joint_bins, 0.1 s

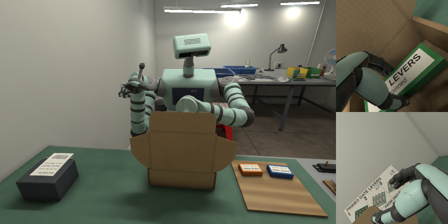R joints 65 14 11 132 41 -104 128, 605 -171 299, 70 71 0, 71 -70 0, 60, tips 13 3 105, 18 75 106, 3 75 105. L joints 93 25 -49 83 77 -116 102, 649 -15 50, -1 0 -100, -100 0 1, 45, tips 13 -11 105, 18 -68 105, 3 -69 105. Torso joints 101. Base. Camera 1143 -4 449, -92 -11 -38, -11 99 -1

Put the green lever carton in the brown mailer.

128 128 128 128 128 128 128 188 128 128 128 128 128 128 128 128 128 125 127 127 128 124 132 127 94 128 128 128 128 128 128 128 128 128 128 128 128 128
